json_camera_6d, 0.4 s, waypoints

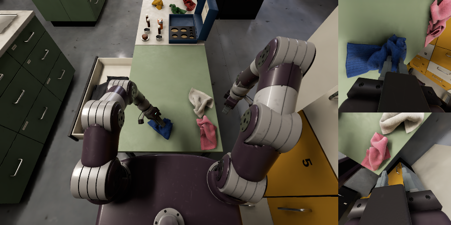R 315 -22 815, 0 49 87, 64 -67 38, 41. L -45 76 942, 56 67 48, 63 4 -78, 20. Base. Head 0 60. Camera 1026, 0 -50 -87
{"right": {"position": [0.315, -0.022, 0.815], "rotation": [-0.768, -0.556, 0.318, 0.640, -0.668, 0.379], "gripper": 0.041}, "left": {"position": [-0.045, 0.076, 0.942], "rotation": [0.540, -0.738, 0.405, 0.630, 0.035, -0.776], "gripper": 0.020}, "base": [0.000, 0.000, 0.000], "head": [0.000, 1.049]}

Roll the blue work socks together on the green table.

{"right": {"position": [0.316, -0.021, 0.815], "rotation": [-0.768, -0.556, 0.318, 0.640, -0.668, 0.378], "gripper": 0.041}, "left": {"position": [-0.059, 0.062, 0.935], "rotation": [0.541, -0.736, 0.406, 0.719, 0.155, -0.678], "gripper": 0.024}, "base": [0.000, 0.000, 0.000], "head": [0.000, 1.049]}
